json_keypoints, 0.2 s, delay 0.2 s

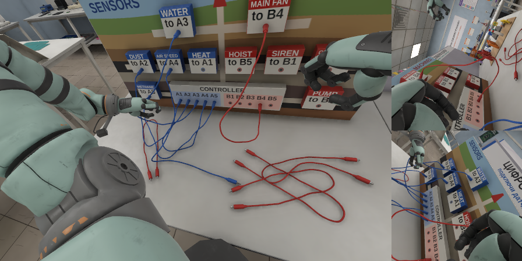R 413 106 328, 25 17 -95, 15 97 21, 7, tips 15 26 90, 15 54 91, 5 36 62. L 284 482 160, 61 -13 -78, -53 66 -53, 7, tips 15 -26 90, 15 -53 92, 5 -37 62. Base. Head 49 41. Camera 154 65 513, 35 56 -75, 73 -66 -15
{"right": {"points": [383.6, 86.2, 442.9, 411.3, 93.2, 325.6, 415.4, 119.1, 331.2], "thumb": [14.8, 25.6, 90.4], "index": [14.8, 53.7, 91.3], "middle": [5.0, 36.3, 62.3]}, "left": {"points": [211.0, 497.7, 253.5, 277.1, 491.1, 152.7, 291.5, 473.2, 166.8], "thumb": [15.1, -25.6, 90.2], "index": [14.7, -53.2, 91.5], "middle": [5.3, -37.0, 62.0]}, "base": [0.0, 0.0, 0.000], "head": [0.848, 0.721]}

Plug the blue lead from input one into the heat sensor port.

{"right": {"points": [383.6, 86.1, 443.0, 411.3, 93.2, 325.7, 415.3, 118.9, 331.2], "thumb": [14.9, 25.8, 90.5], "index": [14.8, 53.8, 91.3], "middle": [5.1, 36.8, 62.3]}, "left": {"points": [210.0, 492.2, 260.8, 275.2, 479.9, 159.8, 288.0, 460.7, 174.1], "thumb": [15.2, -25.5, 90.3], "index": [14.6, -52.9, 91.5]}, "base": [-0.2, 0.0, 0.000], "head": [0.849, 0.721]}
